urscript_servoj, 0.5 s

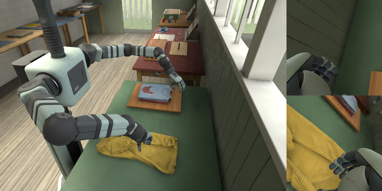R joints 102 41 57 101 33 -12 -102, 481 -129 909, -2 -9 -100, 27 96 -10, 40, tips 13 13 104, 18 66 105, 3 66 105, -11 66 102. L joints 69 58 115 77 50 0 -116, 612 325 963, 18 0 -98, -80 58 -15, 44, tips 13 -11 104, 18 -68 105, 3 -68 105, -10 -68 102. Torso joints 786. Base. Camera 621 -679 1610, -19 80 -58, 98 22 -2
servoj([1.7802, 0.7127, 0.9942, 1.7568, 0.5701, -0.2057, -1.7814]) # right
rq_move(128) # right
set_thumb([0.013, 0.013, 0.104]) # right
set_index([0.018, 0.066, 0.105]) # right
set_middle([0.003, 0.066, 0.105]) # right
set_ring([-0.011, 0.066, 0.102]) # right
servoj([1.2016, 1.0132, 2.0145, 1.3389, 0.8729, -0.0023, -2.0193]) # left
rq_move(116) # left
set_thumb([0.013, -0.011, 0.104]) # left
set_index([0.018, -0.068, 0.105]) # left
set_middle([0.003, -0.068, 0.105]) # left
set_ring([-0.010, -0.068, 0.102]) # left
set_torso([0.786])
set_base([0.000, 0.000, 0.0000])

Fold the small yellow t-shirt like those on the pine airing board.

servoj([1.6577, 0.6679, 0.9775, 1.3215, 0.3942, -0.4898, -1.9088]) # right
set_index([0.018, 0.065, 0.105]) # right
set_middle([0.004, 0.065, 0.105]) # right
servoj([1.2015, 1.0139, 2.0147, 1.3400, 0.8730, -0.0022, -2.0189]) # left
rq_move(115) # left
set_base([0.000, 0.000, -0.0001])
